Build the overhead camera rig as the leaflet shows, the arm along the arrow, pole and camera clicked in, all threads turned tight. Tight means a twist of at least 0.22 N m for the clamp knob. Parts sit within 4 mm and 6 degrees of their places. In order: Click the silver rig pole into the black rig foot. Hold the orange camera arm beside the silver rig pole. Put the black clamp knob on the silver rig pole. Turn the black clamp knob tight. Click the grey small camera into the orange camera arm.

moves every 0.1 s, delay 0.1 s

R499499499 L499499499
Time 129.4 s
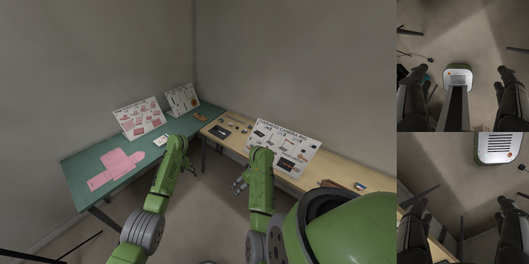C540 R564669337500600500405500470126t518426647i518574647m482574647r482426647e545622264 L477663351500600500595500530126t518574647i518426647m482426647r482574647e460616277

hold
Re500507502 Le500499501
R500499498 Lt500499500i500501500m500501500r500499500
R506498496 L497500497500495500500t500493500i500507500m500507500r500493500
R513497492 L494501496500488500500t500488500i500512500m500512500r500488500
R525496485e502502496 L488503494500477500500t500489500i500511500m500511500r500489500e498502499
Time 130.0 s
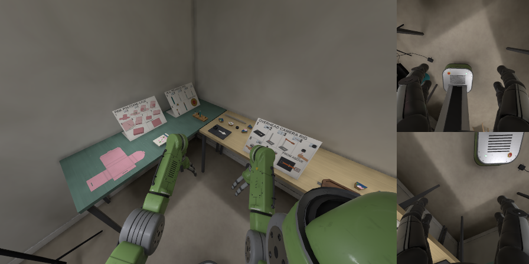C540 R566668336500600500405500470126t518426647i518574647m482574647r482426647e545622263 L476663350500600500594500535123t518569647i518431647m482431647r482569647e459616276

R539495478 L483504492500466500500t500491500i500511500m500511500r500489500
R547494474 L479505490501458500500t500494500i500511500m500511500r500489500
R551493472e506498499 L477506489500455500500t500495500i500511500m500511500r500489500e495508494
R499499499500500500500 L500499499500500500500t500495500i500511500m500511500r500489500
Lt500493500i500511500m500511500r500489500
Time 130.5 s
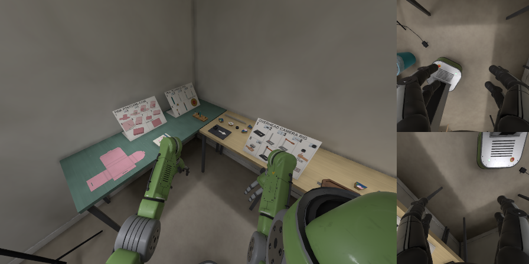C540 R579666330499600500405499470126t518426647i518574647m482574647r482426647e546622262 L470664348500600500572500569092t518556647i518449647m482449647r482551647e457618274

Lt500492500i500511500m500511500r500489500
Lt500492500i500511500m500511500r500489500
Lt500492500i500505500m500505500r500495500
L499499498t500491500i500504500m500504500r500496500
Lt500491500
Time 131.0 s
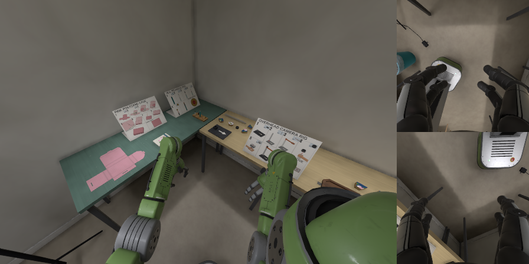C540 R580666329499600500405499470126t518426647i518574647m482574647r482426647e546622262 L470664348500600500572500570066t518544647i518462647m482462647r482538647e457618274

R499500499 Lt500497500i500510499m500510499r500490499
Lt500499500i500501500m500501500r500499500
R500499502 L497500498500495500500t500494499i500506499m500506499r500494499
R502499506 L493501496500488500500t500498500i500496500m500496500r500504500
R506499514500502500500 L488503494500476500500t500499500
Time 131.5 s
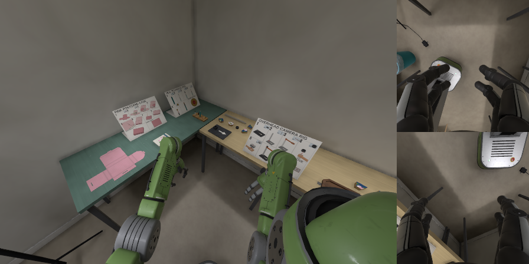C540 R580666330499600500404499470126t518426647i518574647m482574647r482426647e547622263 L469665348500600500568500574051t518535647i518468646m482468646r482532646e456619273

R511499522500503500500 L482505492500464500500
R517499527500503500500 L478506491500456500500
R522499528501504499500 L476507490500453500500
R528497525501505499500 L477506490500452500500
R533496520501505500500 L476506489500451500500
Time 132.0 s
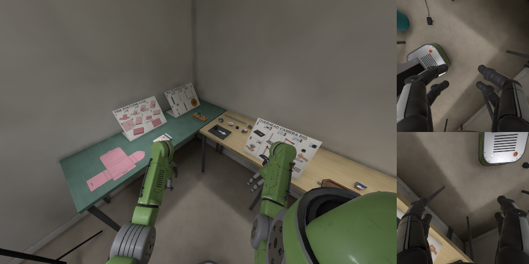C540 R589666343499600500403499476126t518426647i518574647m482574647r482426647e555621278 L459668344500600500501500600056t518536647i518464646m482464646r482536646e451626269

R536495512501505500500 L476506489500451500500
R538495506501505499500 L476506489500451500500
R539495500501505499500 L475507489500451500500
R538495495501505499500 L476507490499451500500
R537495490501505499500 L476506490499452500500
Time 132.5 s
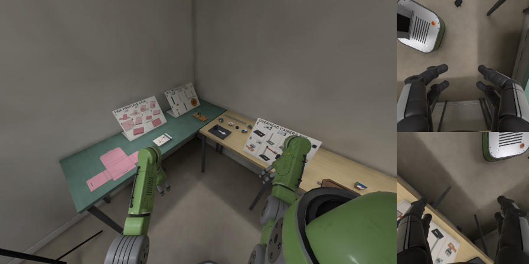C540 R609664348499600500401499485126t518426647i518574647m482574647r482426647e566617287 L446671339500600501421500561056t518536647i518464646m482464646r482536646e447632264

R537495487500504499500 L476506490500451500500
R536495483500504499500 L476507489500452500500
R535495480500504499500 L476506489500452500500
R533496478500504499500 L476506490500451500500
R532496476500504499500 L475506490500451500500
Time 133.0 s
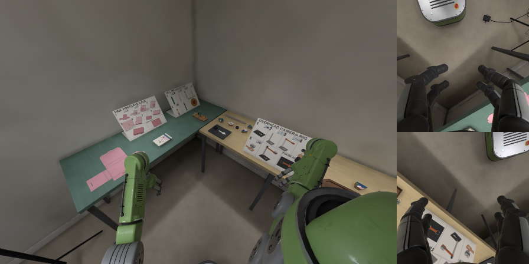C540 R628662340499600500400499493126t518426647i518574647m482574647r482426647e576614286 L433675334500600501403500475056t518536647i518464646m482464646r482536646e442638260

R530496474500504499500 L476507490500452500500
R528496473500503499500 L476507490500452500500
R527497471500503499500 L476506489500451500500
R525498470500504500500 L476506489500451500500
R523498470500504500500 L476506490500452500500
